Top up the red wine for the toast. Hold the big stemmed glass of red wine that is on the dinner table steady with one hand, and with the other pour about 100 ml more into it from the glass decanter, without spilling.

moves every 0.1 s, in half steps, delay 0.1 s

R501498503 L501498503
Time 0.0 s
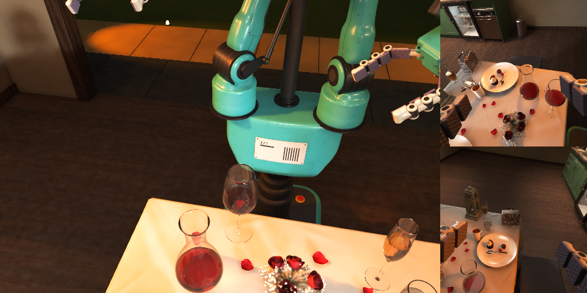C542 R450560408488542410402509518116e543559523 L570588376416549479475498597116e598552493

R502502501500498500500 L497500505
R504512500500496500500 L494506508
R510530493497490501500 L489518515499500502500
R514552489497484501500 L481534522498500504500
R522576482496476503500 L472550531497500505500
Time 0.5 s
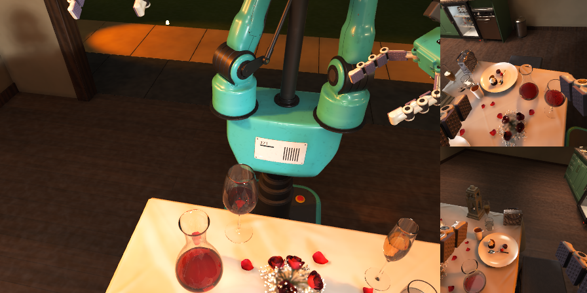C542 R452565406492541409401509513116e543559522 L568591378415549479475498597116e598552495

R526594477496470503500 L462566539497500505500
R530608474496464503500 L455576545497502507500
R532614473496462503500 L452582550498502508500
R533616471496462503500 L451584552498502508500
R533616471496462503500 L451584552498500508500
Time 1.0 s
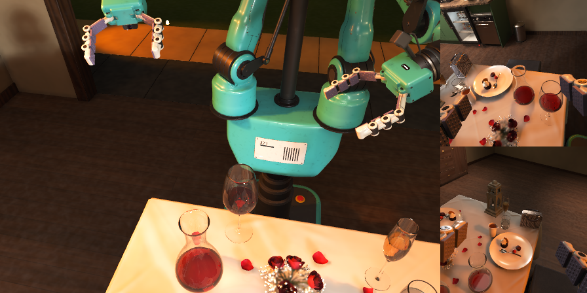C542 R457587400513538408401506489116e538557519 L559607386412543479476499597116e597553501

R533616471496464503500 L451586552497502507500
R534616474496462503500 L452586550497502507500
R535616472496462503500 L451586552497502507500
R535616472498462504500 L452586550497500505500
R533616471498464504500 L454584551499500506500
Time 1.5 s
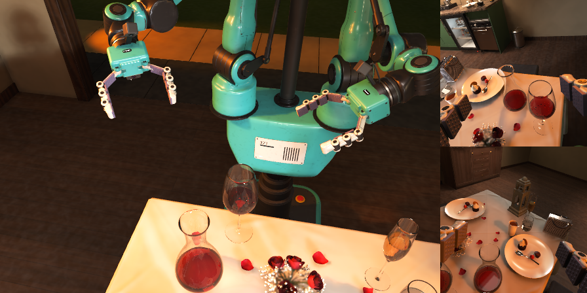C542 R464612394536535413407504463116e520552507 L548626396410538478476500597116e599553502

R532616473498464504500 L454584551499502506500
R532610475498466504500 L458576547497502505500
R528598478498468504500 L463566540497502505500
R524576482499474502500 L473550534
R516552490499482502500 L482532525
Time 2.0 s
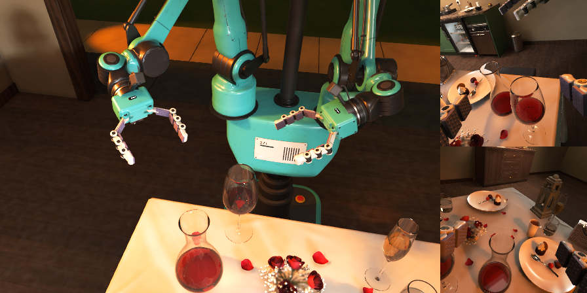C542 R470634388554534423418501442116e499554490 L539641405408533478477500597116e601552490

R511530494499488502500 L490518517499502502500
hold
L500500504500500500500
L502498501
R503498504502500501500
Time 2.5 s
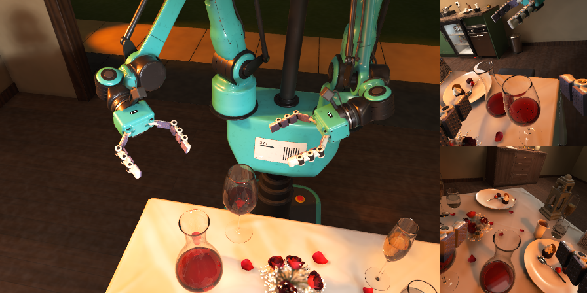C542 R471638387558534426421500438116e494555486 L538644407408533478477500597116e601552486

hold
hold
hold
hold
R501494503 L503496504
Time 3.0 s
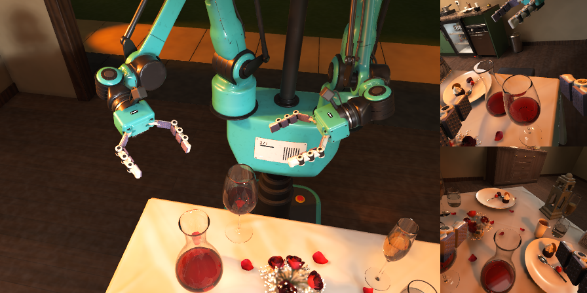C542 R472639387558534426421500438116e495555486 L538644406408533478477500597116e601552486

R501492503 L503494504
hold
hold
hold
hold
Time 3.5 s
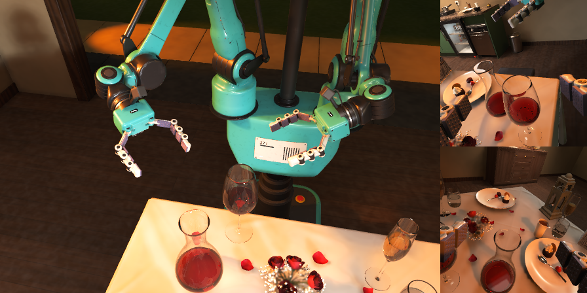C542 R471638387558534426421500438116e495555487 L538644407408533478477500597116e601552487

R504500502 L504500502
R503510504e498514499 L504510502e499514493
R503524504e498530499 L502526501e501530494
R501542503e498546499 L502544501e499546493
R502556501e494556495 L501556503e499552479
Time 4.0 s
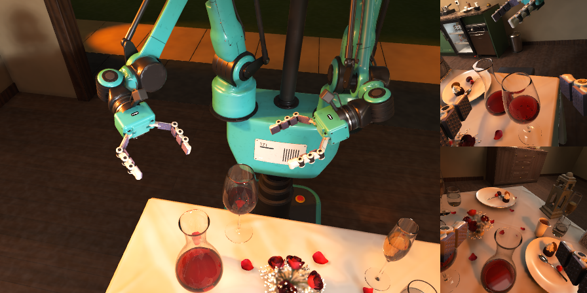C542 R472642388558534426421500438116e495559487 L538648407408533478477500597116e601555486

R502562501e491558491 L501562503e498554475
R502558501e492558494 L502560501e499554479
R502556501e495556496 L502558501e499554484
R501552503e497556496 L503554504e500554491
R501552503e498556499 L501550503e499554497
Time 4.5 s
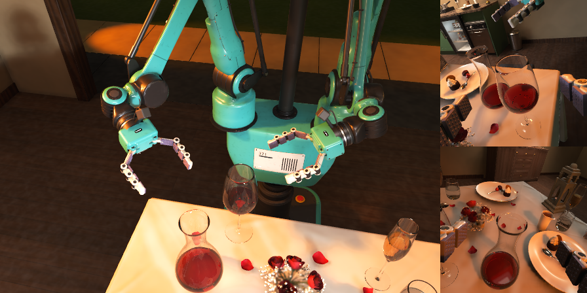C542 R472655387558534426421500438116e494570486 L538661407408533478477500597116e600567483

R501552503e498556499 L502550501e499554497
R502550501e498554499 L502550501e500554496
R502548501e500554500 L502548501e501554498
R502548501e500554500 L502548501e500554500
R501542503e503552504 L501544503e500554509
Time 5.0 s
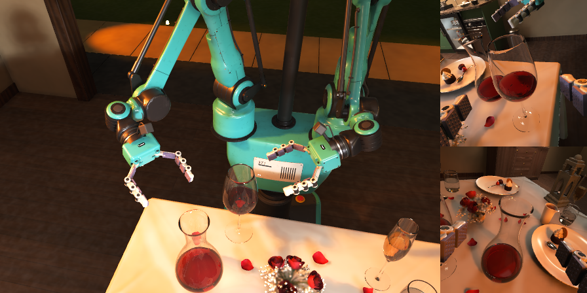C542 R471666387558534426421500438116e494582486 L538672407408533478477500597116e600578484

R501532503e508546506 L501534503e500548518
Le500532513
hold
hold
hold
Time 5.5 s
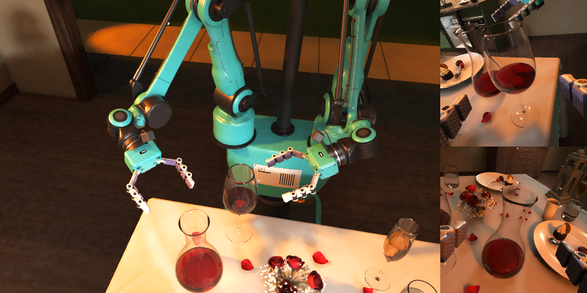C542 R471670387558534426421500438116e495587487 L538676407408533478477500597116e601584487

R503500499
R510502493 L492502498
R517506483 L479506497
R532514464 L455514492
R545522446500500500465 L433520486
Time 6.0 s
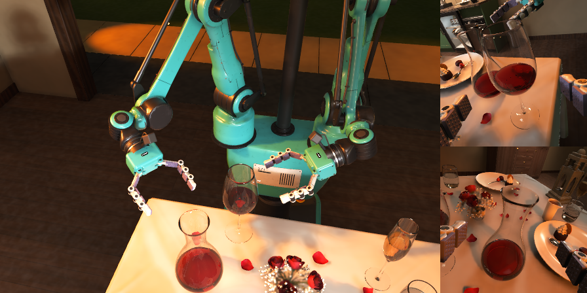C542 R474672385558534426421500438116e495588485 L535677406408533478477500597116e600584484

R558528432 L414526482
R563532426 L406530480
R558528432 L414528482
R549524443 L429522487
R537516460 L447516491
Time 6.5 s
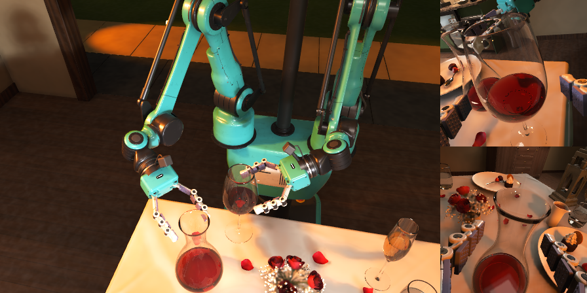C542 R486679369558534426422500438081e493590477 L516684401408533478477500597116e594586468

R527510471 L462510496
R517504483 L478504496
L489500499
hold
R502498501500500500460 L501498503500500500476
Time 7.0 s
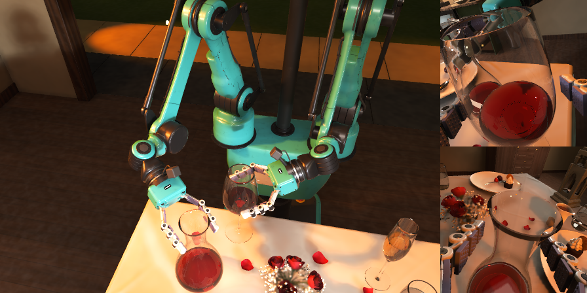C542 R488680366558534426421500438081e493591474 L512685401408533478477500597116e592587464

R502498501500500500460
R502498501500500500460
R502496501500500500460
R503496504500500500460
R503496504500500500490
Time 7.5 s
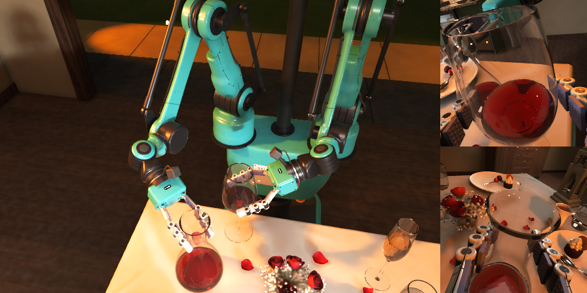C542 R488680366558534426421500438049e493591474 L512685401408533478477500597095e592587464

R503496504500500500490
R503496504500500500490 L502498501499500502495
hold
hold
hold
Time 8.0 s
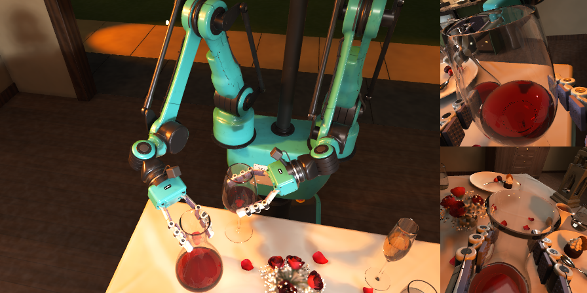C542 R488680366558534426421500438049e493591474 L512685401408532478477500597095e592587463

hold
hold
R504486502500500500500
R503472504499500502500
R506446507495500506500
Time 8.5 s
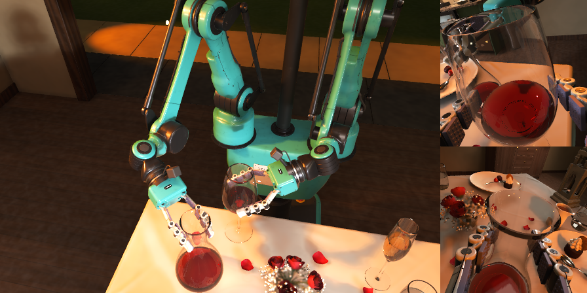C542 R489679366558535426421500438049e494591475 L512685400408532478477500597095e592587464

R505424513490500513500
R511418523481500522500
R515424529476500528500
R517438534471500533500
R517448534471500533500
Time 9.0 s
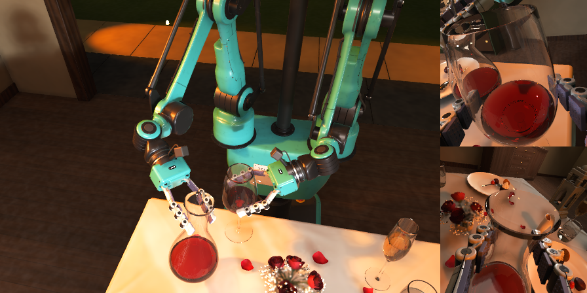C542 R491664371551534421424476440049e505586490 L512685401408532478477500597095e591587463

R517456534470498535500
R515460534470498535500
R515466534470498537500
R515472534470500537500
R516476532471500537500
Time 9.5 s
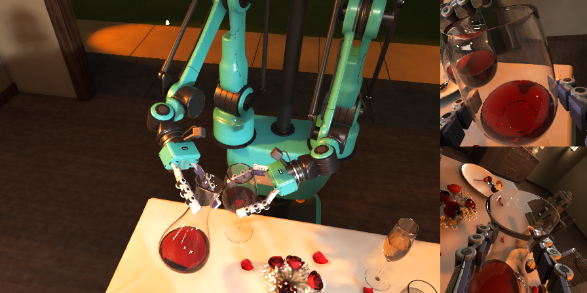C542 R494658378543528415434446448049e513584502 L512685401408532478477500597095e591587463

R514480531471500539500
R514480531471500539500
R514480531469500538500
R514482531470500537500
R515482529469500538500
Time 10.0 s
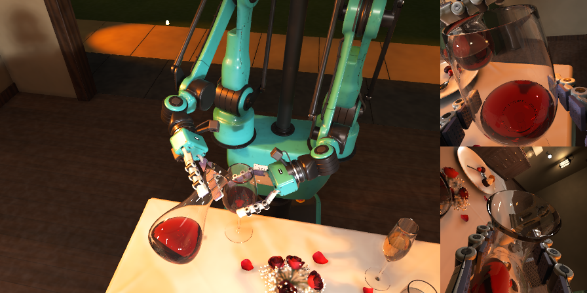C542 R496655383537522410449423461050e519585512 L512685401408532478477500597095e591587463

R514482526471500539500
R516480523471500539500
R515480520471498539500
R515480516468498540500
R512482512470500537500
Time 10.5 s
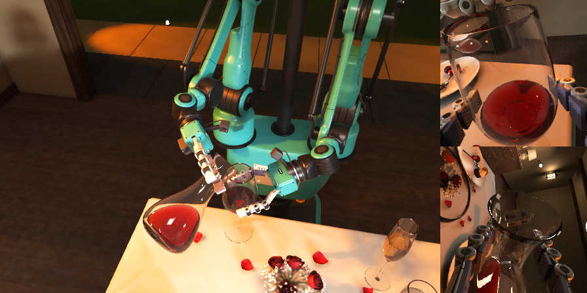C542 R499652387533512406472407478050e522586517 L512685401408532478477500597095e591587463

R512482512473500534500
R511486510481500526500
R507488508486500520500
hold
hold
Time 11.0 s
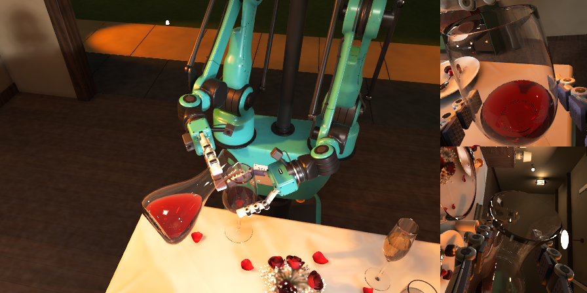C542 R501651389531506405487401489050e523586518 L512685401408532478477500597095e591587463

hold
R501494503493500506500
R503494504492500507500
hold
hold
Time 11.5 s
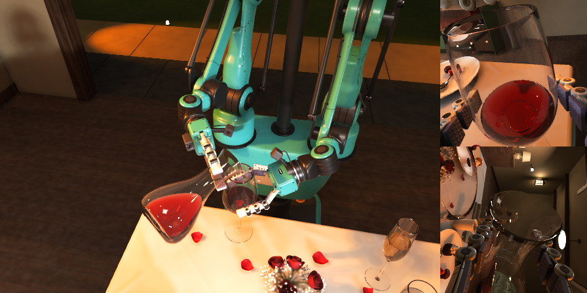C542 R501651389531505405488401491050e522586517 L512685401408532478477500597095e591587463

R501492503495498506500
hold
R501494503495500506500
R502494501
hold
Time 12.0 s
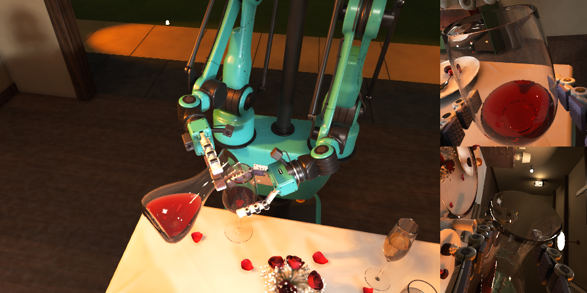C542 R501651389531505405489401491050e522586517 L512685401408532478477500597095e591587463

hold
R505492504490500511500
R508492506487500514500
R508490506485500517500
R506488505485500517500
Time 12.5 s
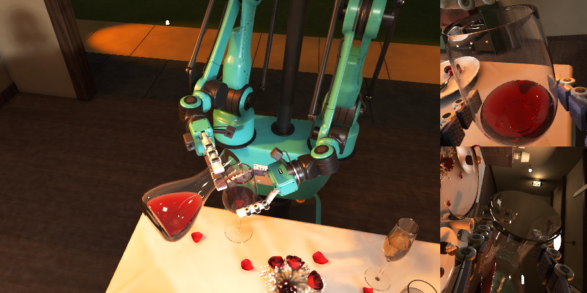C542 R502650389531503405493400495050e522586517 L512685401408532478477500597095e591587463

R504486506485500517500
R504486506485500517500
R504486506486500516500
R505488504487500514500
R505490504490498513500
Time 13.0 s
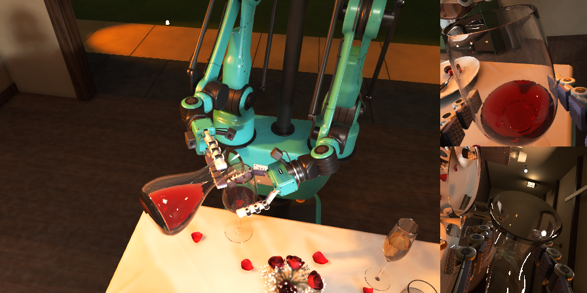C542 R502649390531498405502400502050e521586516 L512685401408532478477500597095e591587463

R505490504490498511500
R503490504
R503490504494500508500
R501492503494500508500
hold
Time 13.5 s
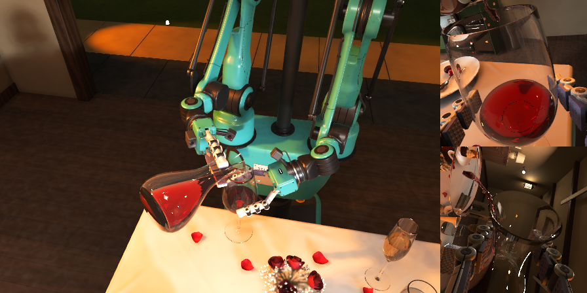C542 R502648390532497405505400505050e521586516 L512685401408532478477500597095e591587463

R502492501
R504492502493500506500
hold
hold
R501494503
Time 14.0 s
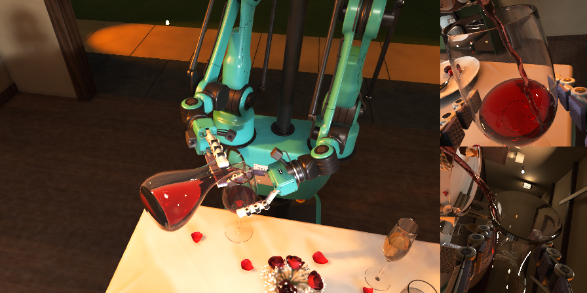C542 R503648390532496405506400506050e521585515 L512685401408532478477500597095e591587463

hold
hold
hold
hold
hold
